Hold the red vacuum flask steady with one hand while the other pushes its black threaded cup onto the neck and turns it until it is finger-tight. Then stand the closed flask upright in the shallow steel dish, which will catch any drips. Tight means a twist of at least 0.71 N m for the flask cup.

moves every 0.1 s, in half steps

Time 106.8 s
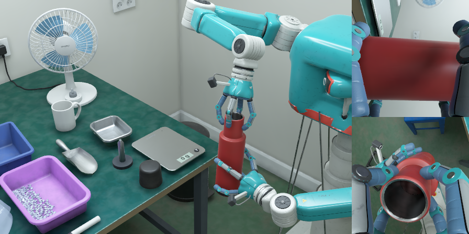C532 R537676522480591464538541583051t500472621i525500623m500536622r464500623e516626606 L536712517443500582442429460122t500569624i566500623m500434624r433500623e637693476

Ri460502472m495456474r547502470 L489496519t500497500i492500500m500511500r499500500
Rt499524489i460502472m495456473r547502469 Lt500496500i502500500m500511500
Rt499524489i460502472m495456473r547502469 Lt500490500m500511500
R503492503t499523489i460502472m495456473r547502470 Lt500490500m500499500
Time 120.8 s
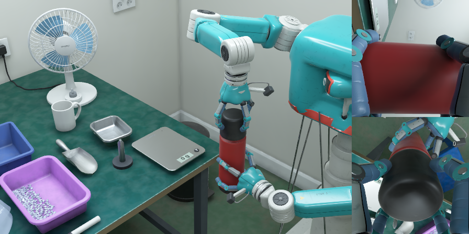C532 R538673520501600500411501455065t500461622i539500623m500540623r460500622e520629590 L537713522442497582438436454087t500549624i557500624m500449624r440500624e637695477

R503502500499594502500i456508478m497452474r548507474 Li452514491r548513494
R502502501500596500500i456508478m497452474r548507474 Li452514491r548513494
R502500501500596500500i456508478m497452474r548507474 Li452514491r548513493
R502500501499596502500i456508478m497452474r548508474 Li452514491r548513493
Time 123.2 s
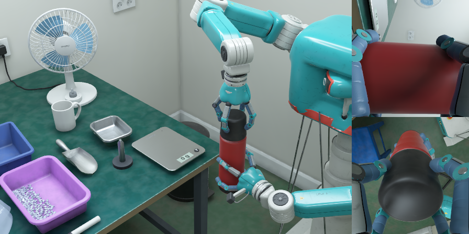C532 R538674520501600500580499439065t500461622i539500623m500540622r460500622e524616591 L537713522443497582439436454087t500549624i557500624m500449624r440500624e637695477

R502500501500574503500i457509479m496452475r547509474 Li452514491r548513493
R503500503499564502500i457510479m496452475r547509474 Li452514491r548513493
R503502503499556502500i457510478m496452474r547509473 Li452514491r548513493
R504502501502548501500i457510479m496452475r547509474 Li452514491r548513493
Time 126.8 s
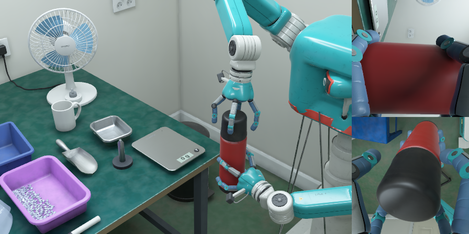C532 R538675520490598482596505473094t500446624i554500623m500554623r447500623e536595597 L537713522444496583438436455087t500549624i556500624m500448624r440500623e636695478

Li454514492m499539492r549513493
Li454514492m499539492r549513493
Li454514492m499539492r549513493
Rt500502500i499500500m500499500r502500500 Li454514492m499539492r549513493
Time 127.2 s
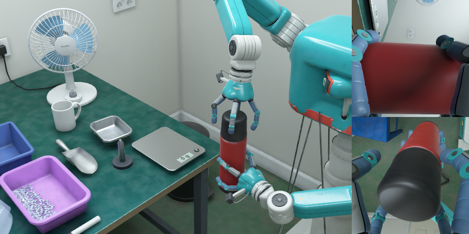C532 R538675520490598481597505475094t500446624i554500623m500554623r447500623e535595597 L537713522444496583438436455087t500549624i556500624m500448624r440500623e636695478

Rt500511500i490500500m500490500r511500500 Li454514492m499539492r549513493
Rt500512500i488500500m500488500r513500500 Li454514492m499539492r549513493
Ri488500500m500488500r512500500 Li454514492m499539492r549513493
Rt500505499i488500500m500488500r512500500 Li454514492m499539492r549513493
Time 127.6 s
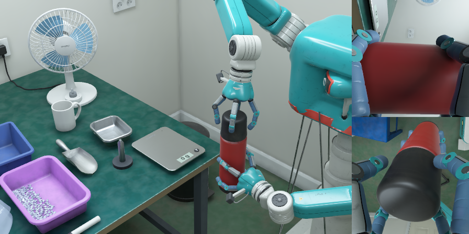C532 R538675520490598481597505475073t500457624i544500623m500544623r457500623e535595597 L537713522444496583438436455087t500549624i556500624m500448624r440500623e636695478

Rt500503500i501500500m500488500r504500501 Li454514492m498539492r549513493
Rt500509500i501500500m500501500r499500500 Li454514492m498539492r549513493
Rt500509498i486500497m500487497r513500497 Li454514492m498539492r549513493
Rt500521494i465500489m500468489r533500489 Li454514492m498539492r549513493
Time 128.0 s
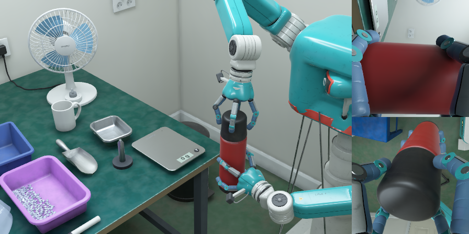C532 R538675520490598481597505475068t500461624i544500623m500543624r458500623e535595597 L537713522444496583438436455087t500549624i556500624m500448624r440500623e636695478

Rt500531487i452500477m500452476r547500477 Li454514492m498539492r549513493
Rt500533486i451500476m500451474r548500475 Li454514492m498539492r550513493
Li454514492m498539492r550513493
Rm500452475 Li454514492m498539492r550513493
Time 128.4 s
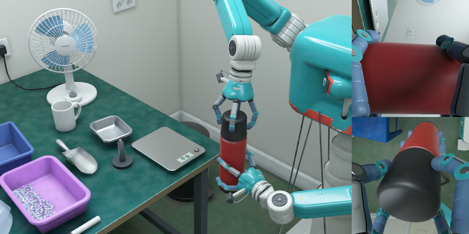C532 R538675520490598482597505475065t500462623i542500623m500541623r460500623e535595597 L537713522444496583438436455087t500549624i556500624m500448624r440500623e636695478

Li455514492m498539492r550513493
Li455514492m498539492r550513493
Lt500473496i456510493m498536494r548509494
Lt500487499i481503501m499517500r521505502
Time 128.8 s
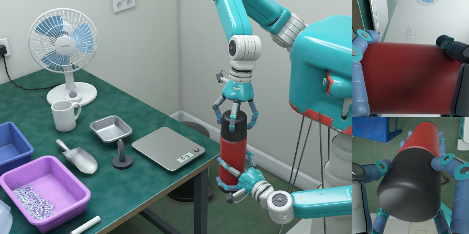C532 R538675520490598482597505475065t500462623i542500623m500541623r460500623e535595597 L537713522444496583438436455087t500549624i556500624m500448624r440500623e637695478

L503494500t500501500i500500501m500500501r500500501
Lt500502500i501500500m500499500r499500500
L503494500t500503500i502500500m500498500r499500500
Ri452501477r547501475 L504496498t500503501i502500501m500497500r498500501
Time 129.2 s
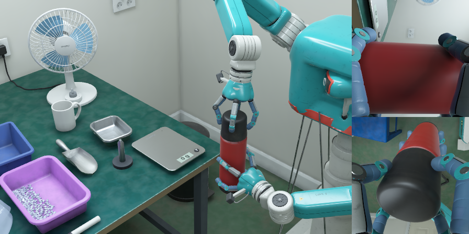C532 R538675520490598482597505475065t500462623i542500623m500541623r460500623e535595597 L537713522444496583438436456094t500553624i561500624m500445624r437500623e637695478

Ri452501477r547501475 L504496498t500513500i508500500m500489499r491500500
R494486513i452501477r547501475 L509496489t500523498i519500496m500479498r480500494
R482470530i452501477r546501475 L520498477t500525494i527500488m500476494r473500487
R469456548i452502476r546502475 L530500462i518500490r485500491
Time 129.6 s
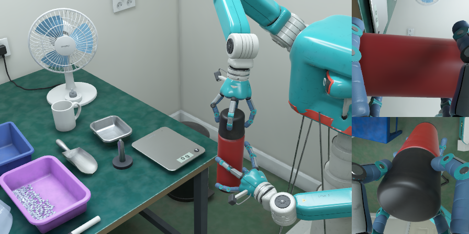C532 R536674523490598482597505475065t500462623i541500623m500541623r461500623e534595601 L539712519444496583438436455126t500574622i579500620m500427622r419500619e639695475

R459446560500502500500i453502477r546502476 L539500449t500509495i505500496r496500497
R448444566500506500500t500532486i453502477r545502476 L538498451i497500502r505500503
R440448567500510500500i454502477r545502476e494500574 L530496462t500501499r505500503
R430454566500518500500i454502477r545502476e495504564 L518498479i497500502
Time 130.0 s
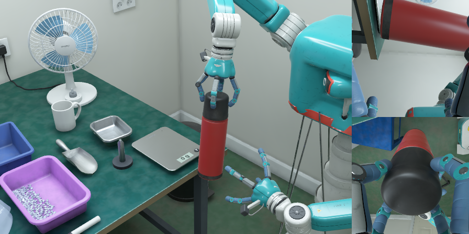C532 R525664537490598482596505471065t500462623i541500623m500541623r462500623e532595617 L546712509444496583438436455126t500583617i584500617m500419618r416500617e646695469

R422456562500522500500i454502477r545502476e495508554 L509498492
R417460563501526498500i454502477r545502476e495510549
R418460561500526500500i454502477r545502476e496512541
R418462561502526501500i454502477r545502476e490522539
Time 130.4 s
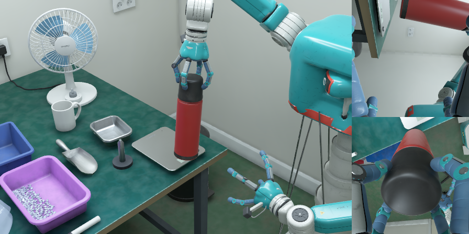C532 R507656550488598485589504454065t500462623i541500623m500541623r462500623e531597629 L547713508444496583438436455126t500582618i582500618m500419618r418500618e647695468

R415468561502526501500i454502477r545502476
R414476563500526500500i454503477r545502476
R415480564499526502500i454503477r545503476
R415484564499526502500i454503477r545503476
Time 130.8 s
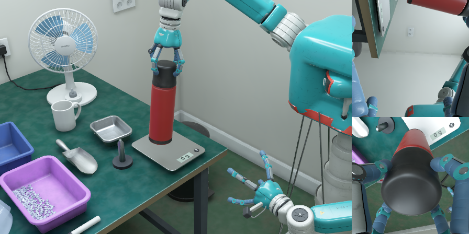C532 R487652564486598488578504438065t500462623i541500623m500541623r462500623e529602635 L547713508444496583438436455126t500582618i582500618m500419618r418500618e647695468

R414490563502526501500i454503477r545503476
R414498563502526501500i454503477r545503476e485526503
R414504563500526503500i454503477r545503476e484526500
R415508564497526503500i454503477m501452475r545503476e487520494
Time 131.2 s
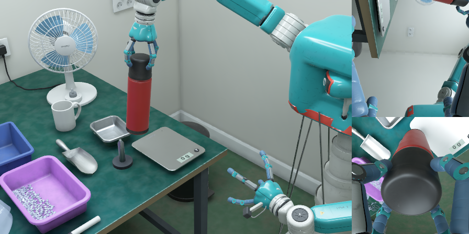C532 R467653578484598492564504424065t500462623i541500623m500541623r462500623e526607635 L547713508444496583438436455126t500582618i582500618m500419618r418500618e647695468

R418508561499526504500i454503477m501452475r545503476e486518485
R423512558500526503500i454503477m501452475r545503476e483522477
R426518555500524503500i454503477m501452475r545503476e481524470
R432526555497522503500i454503477m501452475r545503476
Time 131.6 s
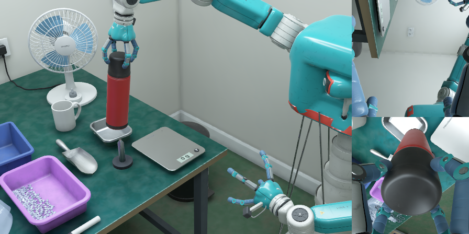C532 R450658591482598495549505413065t500462623i541500623m500541623r462500623e522612630 L547713508444497583438436455126t500582618i582500618m500419618r418500618e647695468

R437530551499522504500i454503477m501452475r545503476
R449528543500520503500i454503477m501452475r545503476
R461520533500516503500i454503477m501452474r545503476
R479508519i454504477m501452474r545503476
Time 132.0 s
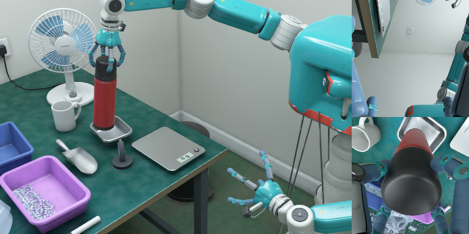C532 R437666600481598498536505407065t500462623i541500623m500541623r462500623e517621623 L547713508444497583438436455126t500582618i582500618m500419618r418500618e647695468

Ri454504477m501452474r545504476
Ri454504477m501452474r545504476
R503488503499502502500i454504477m501452474r545504476
Ri454504477m501452474r545504476
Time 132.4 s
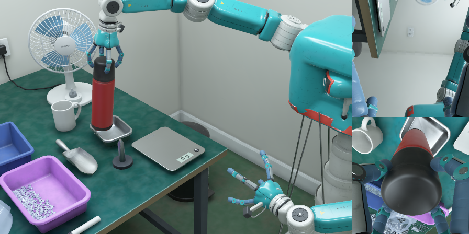C532 R436667601480598498534505406065t500462623i541500623m500541623r462500623e517622622 L547713508444496583438436455126t500582618i582500618m500419618r418500618e647695468

R502492501500500503500i454504477m501451474r545504476
Ri454504477m501451474r545504476
Ri453504477m501451474r545504476
Ri453504477m501451474r545504476
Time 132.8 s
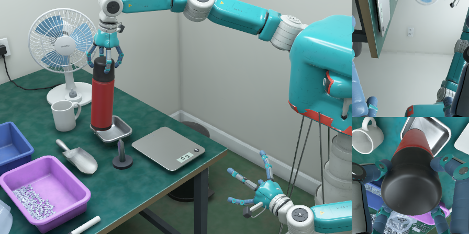C532 R436667601480598498534505406065t500462623i541500623m500541623r462500623e517622622 L547713508444496583438436455126t500582618i582500618m500419618r418500618e647695468

Ri453504477m501452474r545504476
Ri453504477m501451474r545504476
R503488500i453504477m501451474r545504476 L503498500
Ri453504477m501451474r545504476
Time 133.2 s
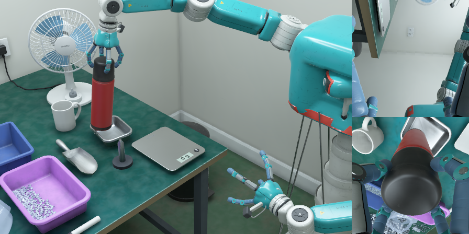C532 R436667601480598498534505406065t500462623i541500623m500541623r462500623e517622622 L547713508444497583438436455126t500582618i582500618m500419618r418500618e646695468

Rt500531486i453504477m501451474r545504476
R503490503499500502500i453504477m501452474r545504476
R503490503i453504477m501451474r545504476
Rt500531487i453504477m501451474r545504476
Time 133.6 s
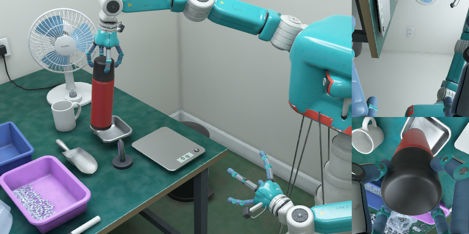C532 R436667601480598497534505406065t500462622i541500623m500541623r462500623e517622622 L547713508444496583438436455126t500582618i582500618m500419618r418500618e646695468

R507492498500500497500i453504477m501451474r545504476
R510494495500500494500i453504477m501451474r545504476
R512496495501500493500i453504477m501451474r545504476
R514496496501500490500i453504477m501451474r545504476
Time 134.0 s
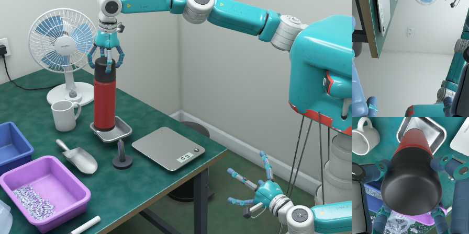C532 R437667600484599498534504406065t500462622i541500623m500541623r462500623e516623620 L547713507444496583438436455126t500582618i582500618m500419618r418500618e646695468

R514494496501500490500i453504477m501451474r545504476
R511494496501500493500i453505477m501451474r545504476
R507492498i453505477m501452474r545505476
Ri453505477m501451474r545505476
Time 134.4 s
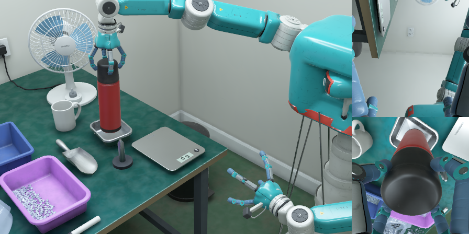C532 R439668599490599498535502406065t500462622i541500623m500541623r462500623e515626615 L547713507444496583438436455126t500582618i582500618m500419618r418500618e646695468

Ri453505477m501451474r545505476
Ri453505477m501451474r545505476
R503492503500500500500i453505477m501451474r545505476
Ri453505477m501451474r545505476
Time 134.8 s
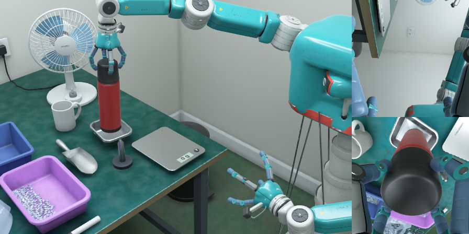C532 R439668599490599498535502406065t500462622i541500623m500541623r462500623e515626615 L547713507444496583438436455126t500582618i582500618m500419618r418500618e646695468

R503492500i453505477m501451474r545505476
Ri453505477m501451474r545505476
Ri453505477m501451474r545505476
Ri453505477m501451474r545505476
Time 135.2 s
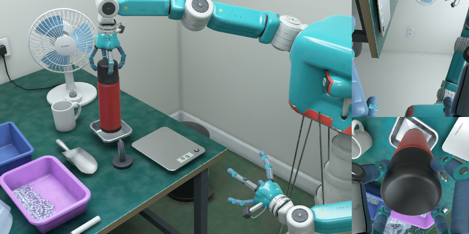C532 R439668599490599498535502406065t500462622i541500623m500541623r462500623e515627614 L547713507444496583438436455126t500582618i582500618m500419618r418500618e646695468

Ri453505477m501451474r545505476
R503496503i453505477m501451474r545505476
R503500503500500500500i453505477m501451474r545505476
R502502501i453505477m501451474r544505476
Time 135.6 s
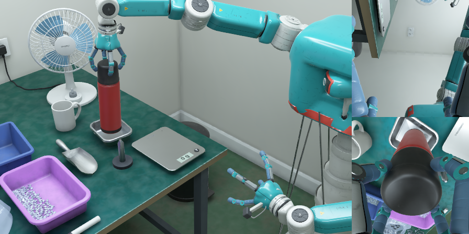C532 R439669599490599499535502406065t500462622i541500623m500541623r462500623e515627614 L547713507444496583438436455126t500582618i582500618m500419618r418500618e646695468

R503502500i453505477m501451474r544505476
R503502500500500500500t500530488i453505477m501451474r544505476
R503500503i453505477m501452474r544505476
R503502500i453505477m501451474r544505477
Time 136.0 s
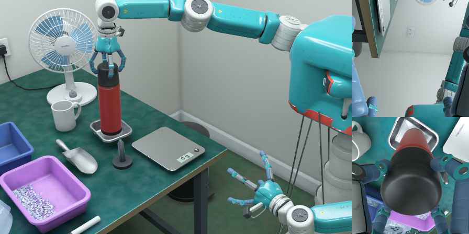C532 R439671599491600499535502406065t500462622i541500623m500541623r462500623e515628614 L547713508444496583438436455126t500582618i582500618m500419618r418500618e646695468

R503502500498500499500i453505477m501451474r544505477
R503502503i453505477m501451474r544505477
R502500501i453505477m501451474r544505477
R502500501500500500500i453505477m501451474r544505476
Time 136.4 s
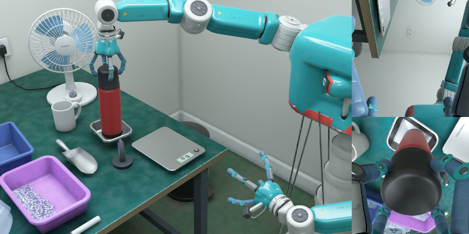C532 R439674599491600498535501406065t500462622i541500623m500541623r462500623e514630614 L547713507444496583438436455126t500582618i582500618m500419618r418500618e646695468

R503502500i453505477m501451474r544505476
R503502500i453506477m501451474r544505477
R503500503i453506477m501451474r544506477
R503500503500500500500i453506477m501451474r544506477
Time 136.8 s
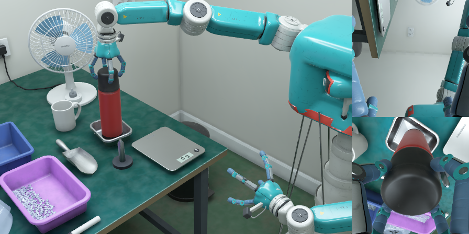C532 R439676599492600498535501406065t500462622i541500623m500541623r462500623e514631614 L547713507444496583438436455126t500582618i582500618m500419618r418500618e646695468

R502500501i453506477m501451474r544506476
R503502500i453506477m501451474r544506476
R504504501i453506477m501451474r544506476
R503490503i453506477m501451474r544506477
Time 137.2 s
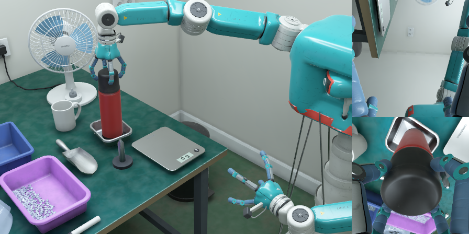C532 R439677599492600498535502406065t500462622i540500623m500541623r462500623e514631615 L547713507444496583438436455126t500582618i582500618m500419618r418500618e646695468

Ri453506477m501452474r544506477
R500492500i453506477m501451474r544506477
Ri453506477m501451474r544506477
Ri453506476m501451473r544506476
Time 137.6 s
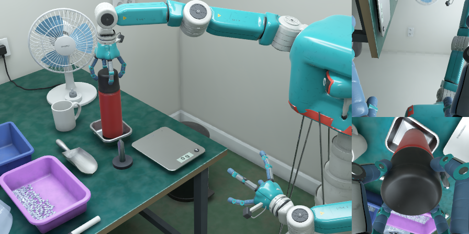C532 R439677599492600499535501406065t500462622i541500623m500541623r462500623e514632613 L547713508444496583438436455126t500582618i582500618m500419618r418500618e646695468

Ri453506477m501452474r544506477
R503496500t500520494i466502489m501465487r532502488
Rt500505499i491501499m500491499r508501499
R503494503t500499500i501500500m500501500r499500500
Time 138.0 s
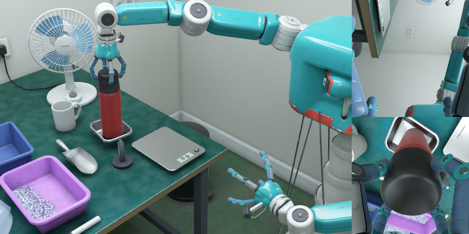C532 R439677599492600499535501406066t500461622i541500623m500541623r461500623e514631614 L547713507444496583438436455126t500582618i582500618m500419618r418500618e646695468

R502492501t500498500i502500500m500502500r498500500
R502488501500500503500t500497500i503500500m500503500r497500500
R504474501499500507500t500495500i504500500m500504500r495500500
R507456504499500510500t500486500i513500500m500513500r486500500
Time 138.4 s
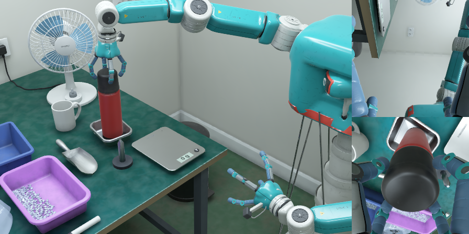C532 R439675599490599499535502406074t500457623i544500623m500544623r456500623e515628617 L547713507444496583438436455126t500582618i582500618m500419618r418500618e646695468

R507440504498500514500t500480501i520500500m500520500r476500499
R513432503497500516500t500483501i518500500r477500499
R532432506498500514500t500489500r488500499
R552438508499500510500r498500500
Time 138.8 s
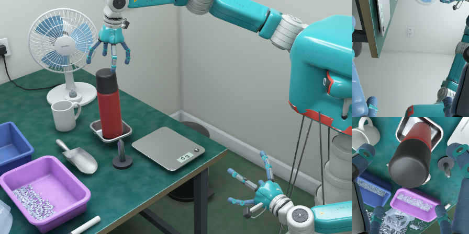C532 R442661600479598497534505406112t500437624i563500623m500563623r433500623e520616630 L547713507444496583438436455126t500582618i582500618m500419618r418500618e646695468

R570450511
R575464512
R560476510
R540484506500500500500
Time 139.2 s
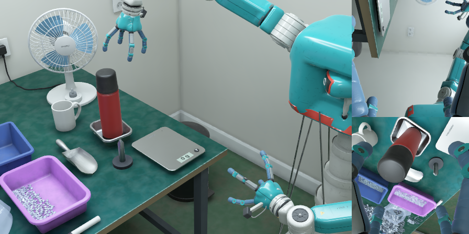C532 R456653602477597497534505406115t500436623i565500623m500564623r435500623e527611645 L547713508444496583438436455126t500582618i582500618m500419618r418500618e646695468

R519492503
hold
R502498501
hold
hold
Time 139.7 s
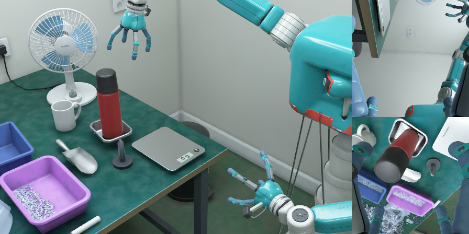C532 R459652602477597497534505406115t500435623i565500623m500564623r435500623e528611647 L547713508444496583438436455126t500582618i582500618m500419618r418500618e646695468

hold
R502498501
R502500501
hold
hold
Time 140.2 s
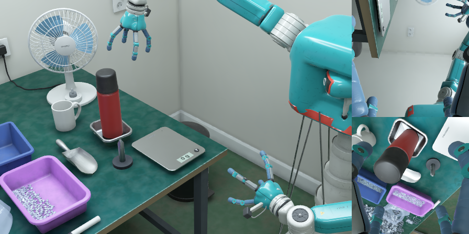C532 R459653602477597497534505406115t500435623i565500623m500564623r435500623e528611647 L547713507444496583438436455126t500582618i582500618m500419618r418500618e646695468

hold
hold
hold
hold
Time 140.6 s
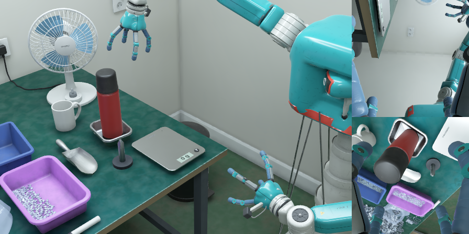C532 R459653602477597497534505406115t500435623i565500623m500564623r435500623e528611647 L547713507444496583438436455126t500582618i582500618m500419618r418500618e646695468

hold
hold
